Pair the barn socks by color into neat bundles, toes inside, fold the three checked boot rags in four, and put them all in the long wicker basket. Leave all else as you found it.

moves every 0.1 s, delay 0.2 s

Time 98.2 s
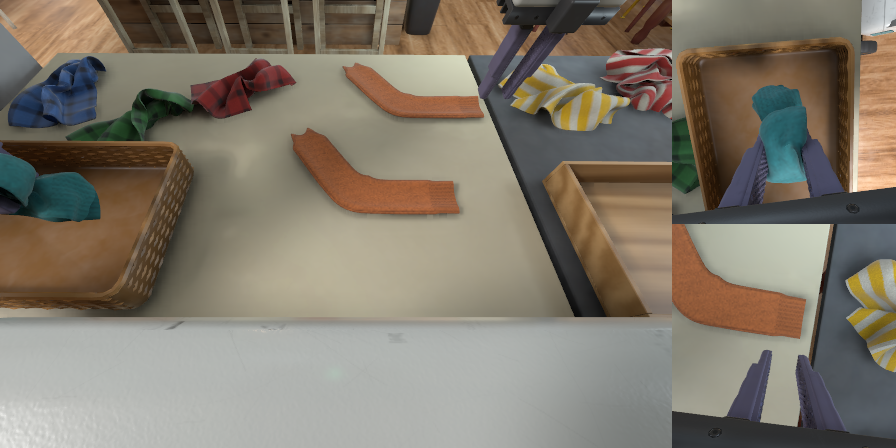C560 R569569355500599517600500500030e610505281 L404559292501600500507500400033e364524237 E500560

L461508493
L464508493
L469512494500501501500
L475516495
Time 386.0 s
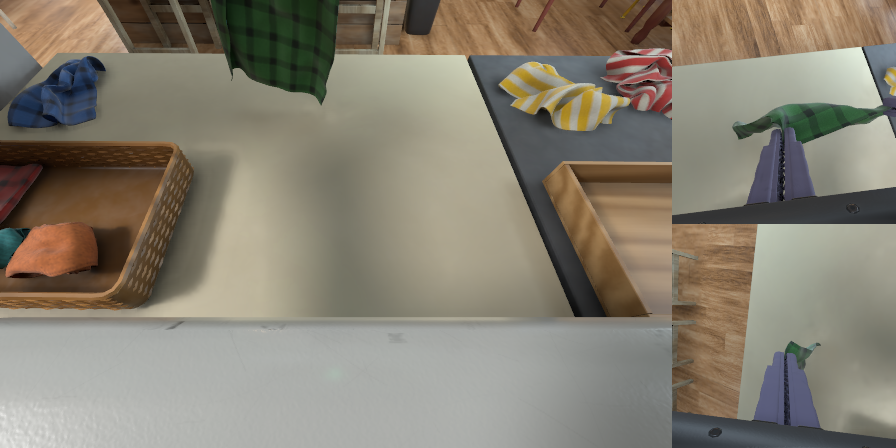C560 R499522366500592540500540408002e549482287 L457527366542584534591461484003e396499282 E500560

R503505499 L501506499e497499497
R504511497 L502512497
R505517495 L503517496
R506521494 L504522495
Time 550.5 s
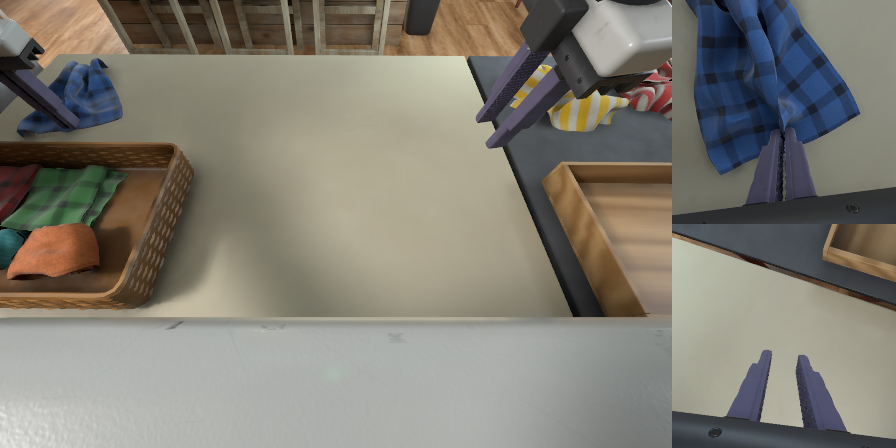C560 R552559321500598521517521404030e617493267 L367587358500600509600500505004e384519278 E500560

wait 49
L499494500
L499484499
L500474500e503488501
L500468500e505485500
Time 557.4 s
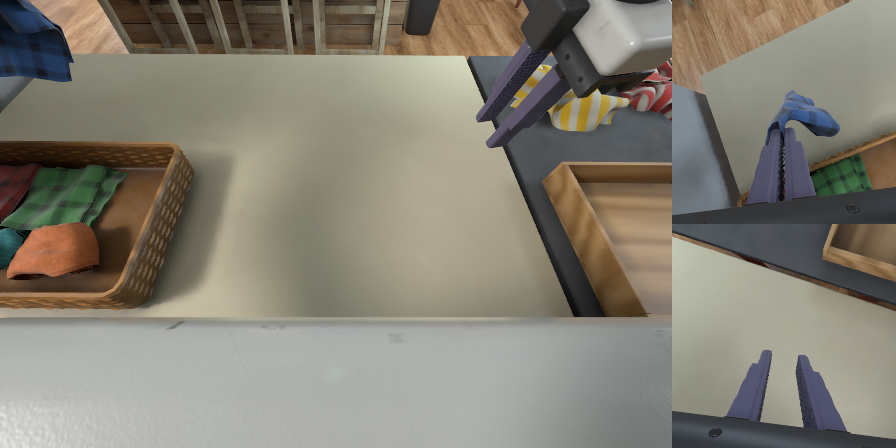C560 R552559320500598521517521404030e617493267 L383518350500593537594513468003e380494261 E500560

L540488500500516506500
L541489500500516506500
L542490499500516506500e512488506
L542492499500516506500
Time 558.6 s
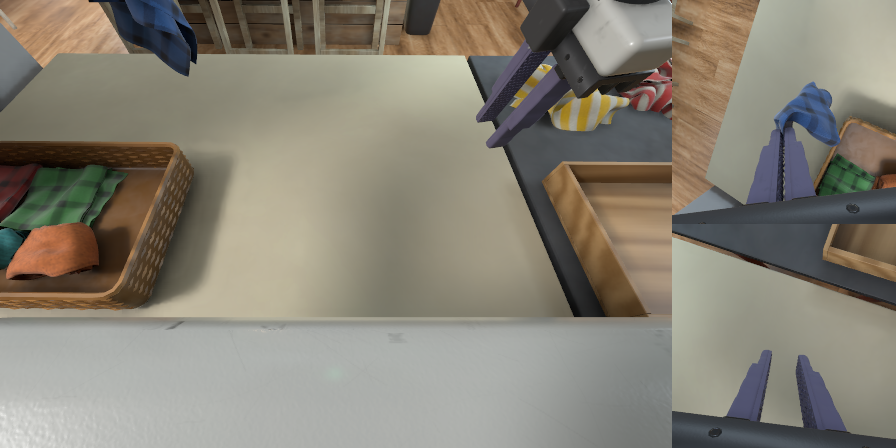C560 R552559320500598521517521404030e617493267 L437509348498594534543531416003e399481272 E500560

L540500492497513506500
L537500492497514506500e526491508
L533500492497514507500e526491506
L529500492497513507500e524493506
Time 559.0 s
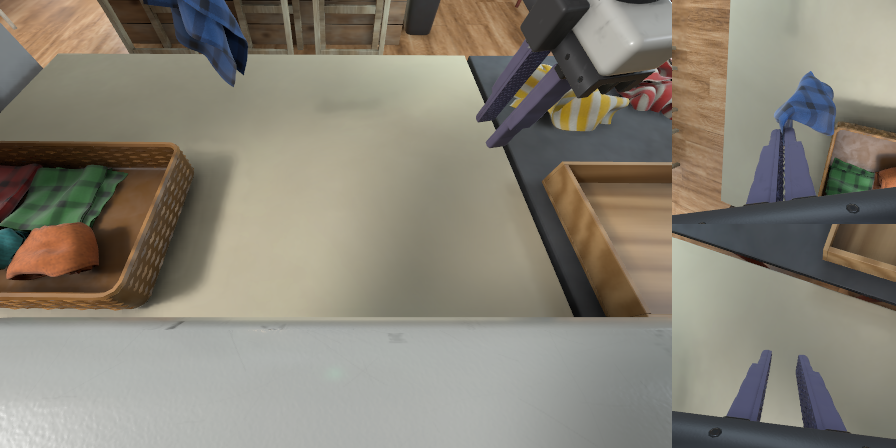C560 R552559320500598521517521404030e617493267 L455509344494595530522531407003e411477276 E500560

L523500493497509505500
L517500494498505503500
L513500494499503503500
L512500494499503503500
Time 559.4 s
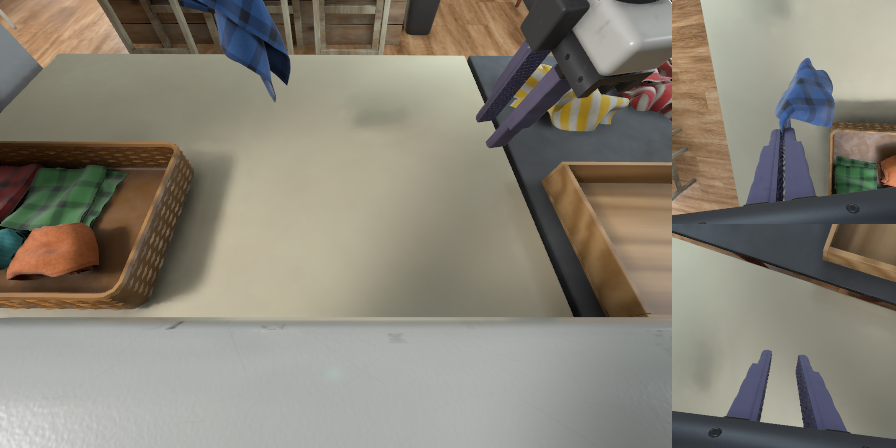C560 R552559320500598521517521404030e617493267 L465509341490596527506528404003e420475278 E500560

L510500494498503503500
L507500495498502503500e510494497
L504500498
hold
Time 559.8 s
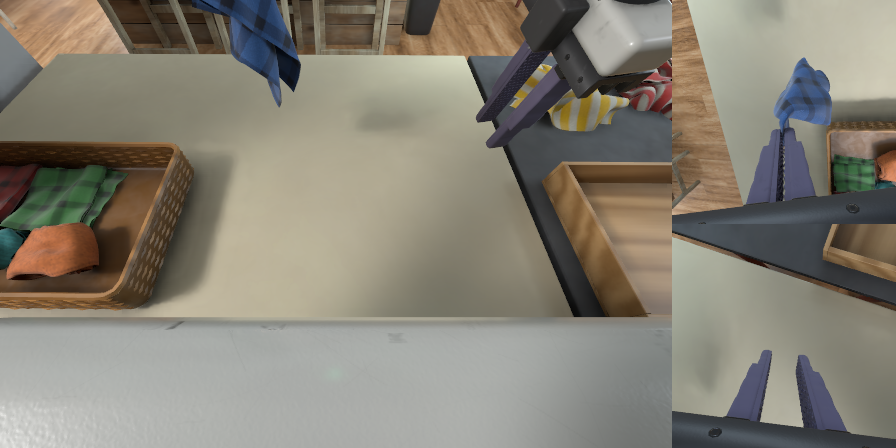C560 R552559320500598521517521404030e617493267 L470509338486596525501526403003e424474279 E500560

L500500500
hold
L500500500500501500500
hold
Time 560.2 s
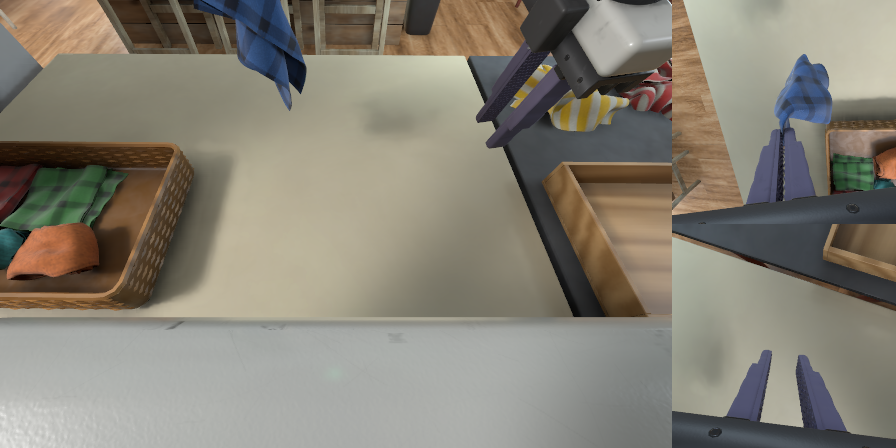C560 R552559320500598521517521404030e617493267 L470509338486596525501526403003e425473278 E500560

hold
hold
hold
hold
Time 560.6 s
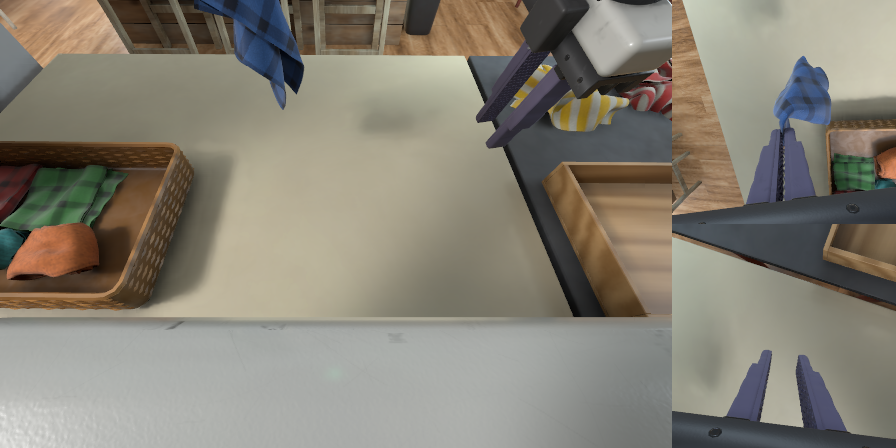C560 R552559320500598521517521404030e617493267 L470509339486596526500526403003e425473278 E500560

hold
hold
hold
hold
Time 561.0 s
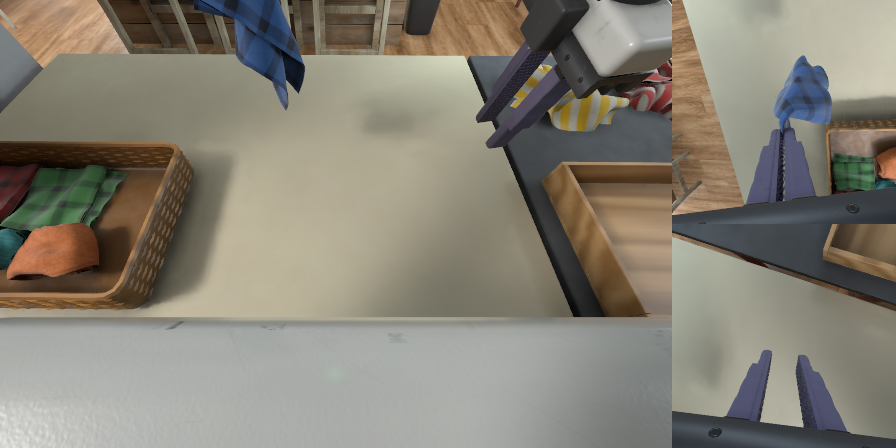C560 R552559320500598521517521404030e617493267 L470509339486596526500526403003e425473278 E500560

hold
hold
hold
hold
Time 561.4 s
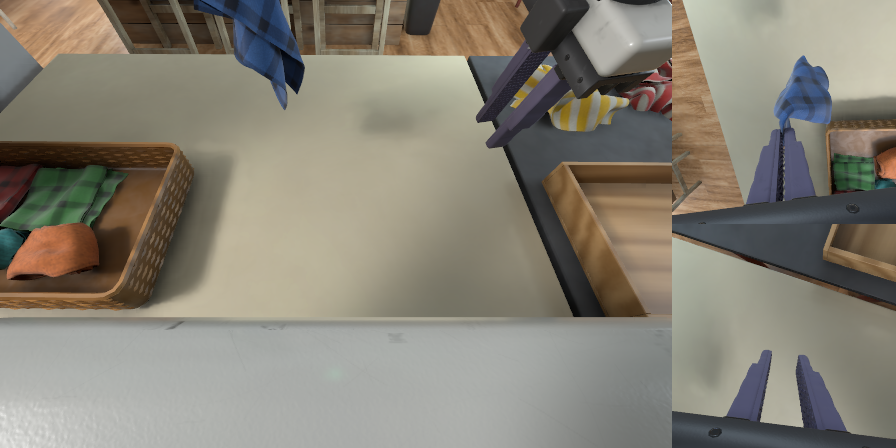C560 R552559320500598521517521404030e617493267 L470509339486596526500526403003e425473278 E500560

hold
hold
hold
hold
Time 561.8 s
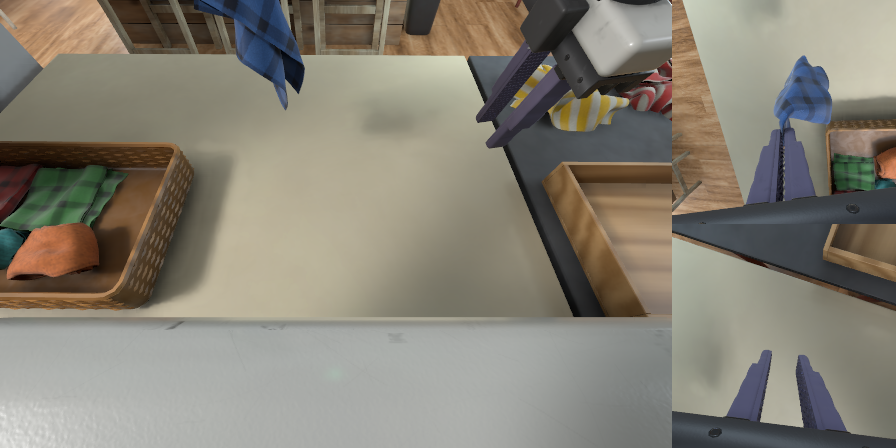C560 R552559320500598521517521404030e617493267 L470509339486596526500526403003e425473278 E500560

hold
hold
hold
hold
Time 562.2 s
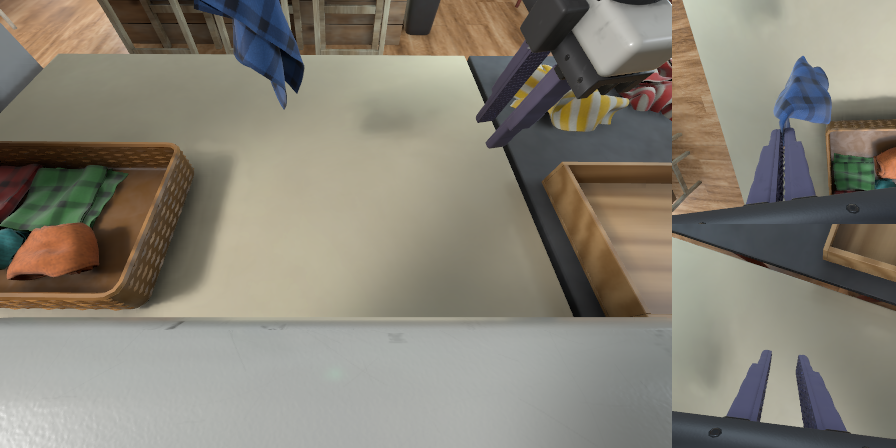C560 R552559320500598521517521404030e617493267 L470509339486596526500526403003e425473278 E500560

hold
hold
hold
hold
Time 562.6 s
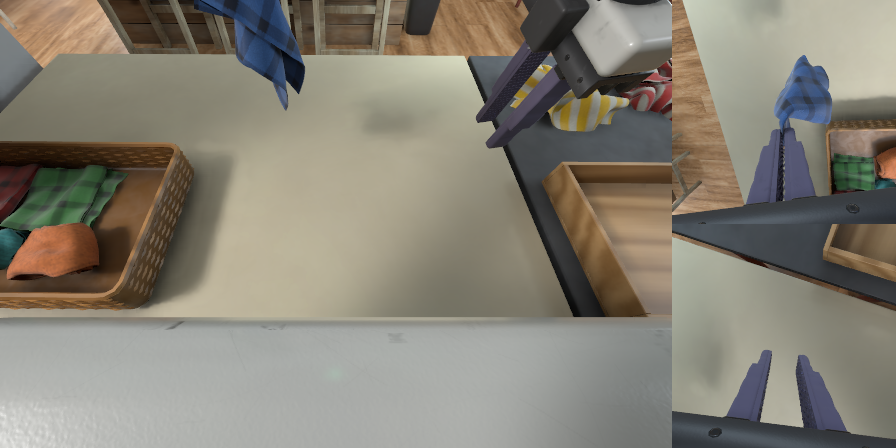C560 R552559320500598521517521404030e617493267 L470509339486596526500526403003e425473278 E500560

hold
hold
E500498
E500482
E500455
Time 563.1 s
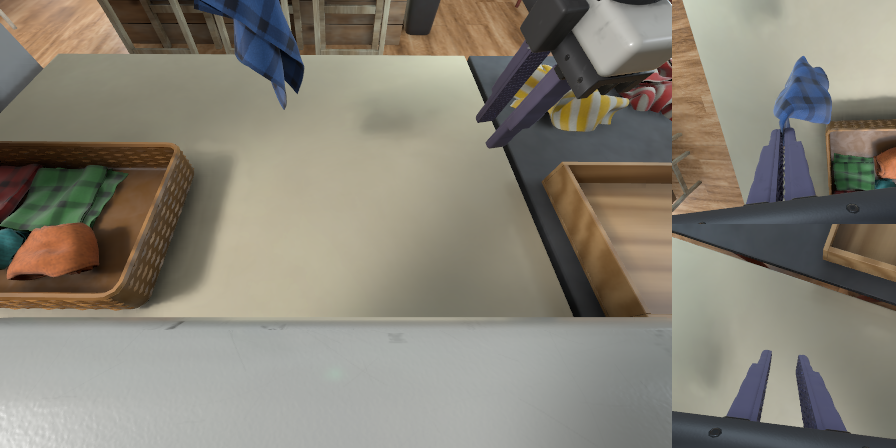C560 R552559320500598521517521404030e617493267 L470509338486596526500526403003e425473278 E500560

E500431
E500425
E500443
hold
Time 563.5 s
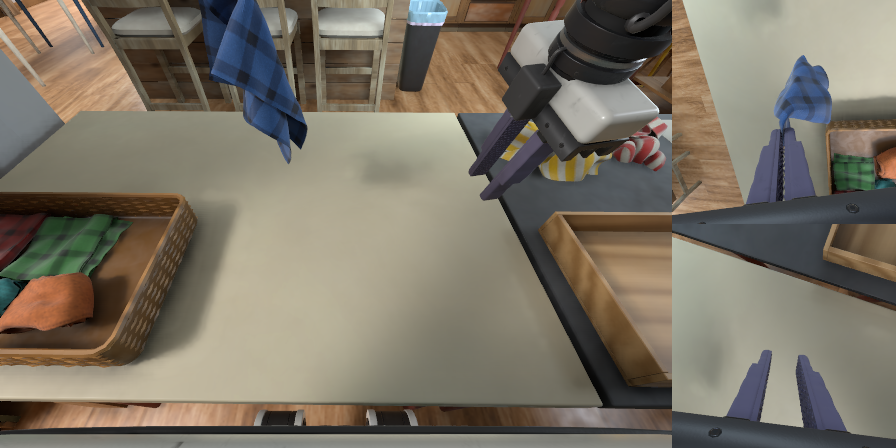C546 R552564316500598521517521404030e617498263 L470514334486596526500526403003e425478274 E500546

hold
hold
hold
hold
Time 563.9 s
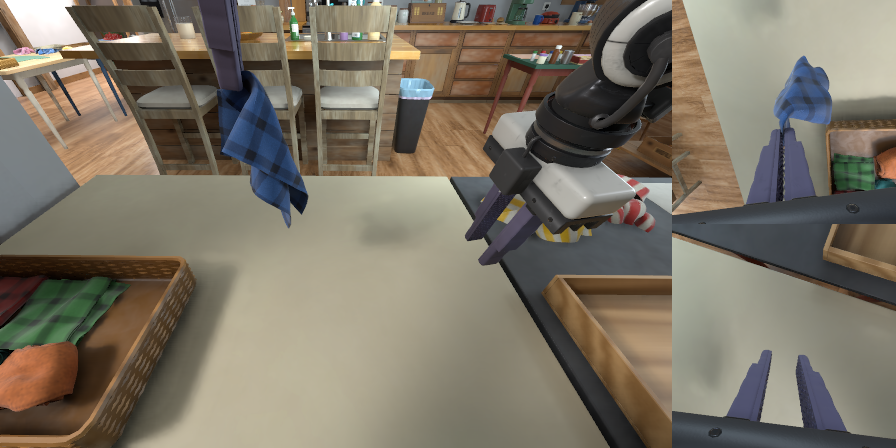C540 R553567315500598521517521404030e617501261 L470517333486596526500526403003e425481273 E500540

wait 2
R497499501499500503500 L500500500501490498500
R493497502499501507500 L500500500503480495500
R490495504499501509500 L501500500505469492500
R488494505499501509500 L500500500506461489500e501494494
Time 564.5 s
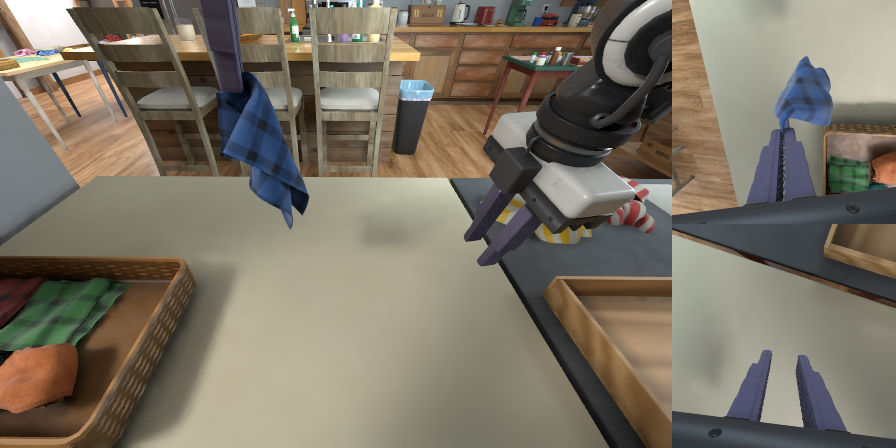C540 R551566315495598520516521403030e618502261 L470517333486596526515528405003e425481272 E500540

R486493505498501508500 L500500500506457488500
R484492506499501508500 L500500500506456488500
R483492507499501508500 L500500500506456488500e502495495
R482491507499501508500 L500500500506456488500
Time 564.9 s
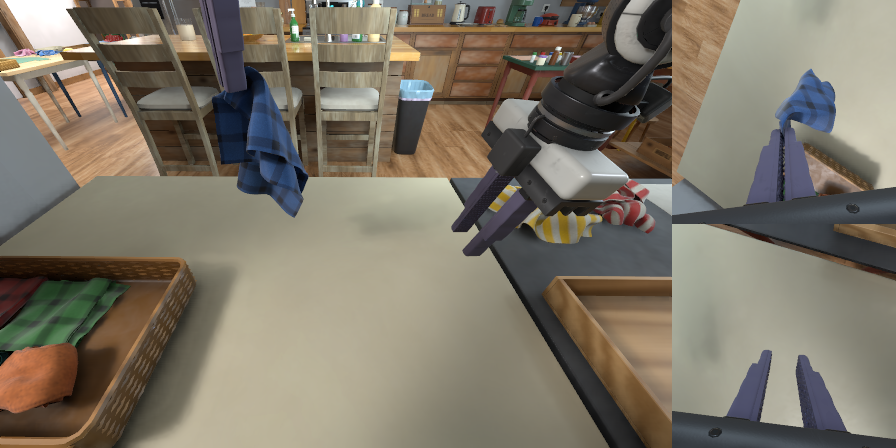C540 R545563317483597518512520403030e618503262 L470517333486596526572527436003e426479271 E500540

R480491507499501508500 L500499500507456489500
R480491507499501509500 L500500500506456489500e503494493
R481491507499501509500 L500500500506457488500
R481492507499501508500 L500499500507457488500
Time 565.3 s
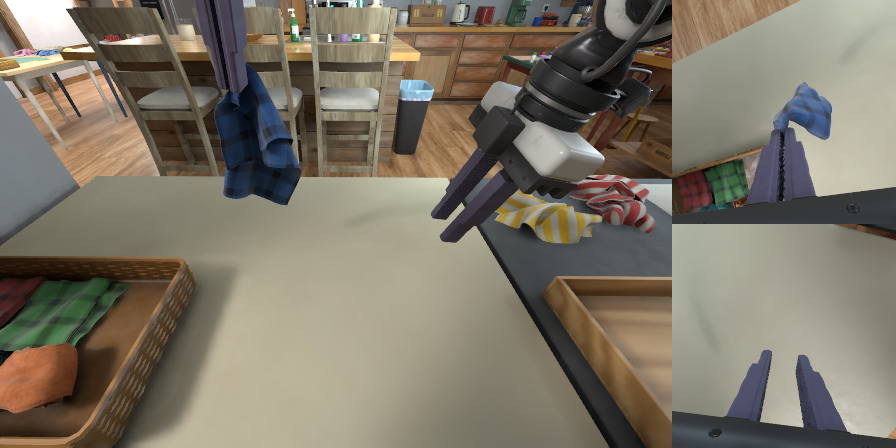C540 R537559320471594517507520402030e616504264 L470517333486596525599515497003e427476268 E500540

R480493507498502508500 L500500500506456488500e503494493
R481493506498501509500 L500500500506456488500
R481494505498500509500 L500500500507456488500
R481495506498500508500 L500500500507456488500e504495492
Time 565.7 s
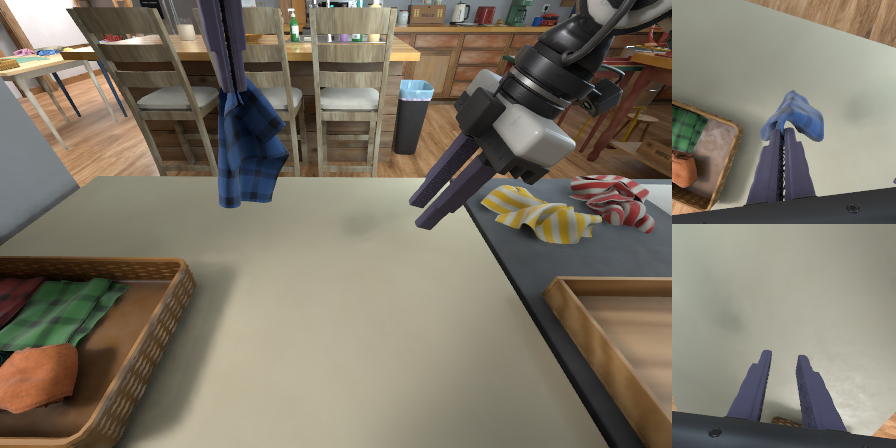C540 R528556323460590515503517402030e614505267 L470517333486596525580496560003e428474265 E500540

R478495506497500508500e492500508 L500500500506456488500
R478494506497500508500 L500500499506458489500
R477495506497500508500 L500500500505466491500
R476496506497500508500 L500500500504475493500e499501502
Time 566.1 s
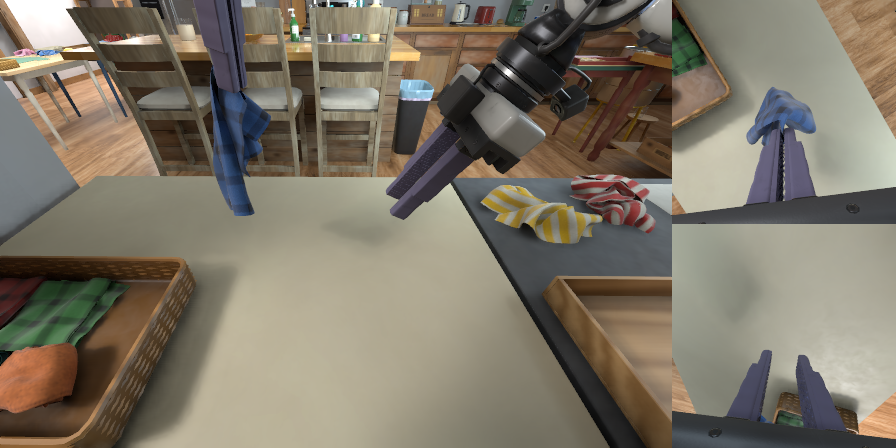C540 R519554326449586511501513401030e611505271 L470517333486596526525478594003e430472262 E500540

R477495506497500508500 L500500500502487496500
R477495506497500508503 L500501500500496499500
R478496505497500508500 L500502500
R480496505497500508500 L500505500
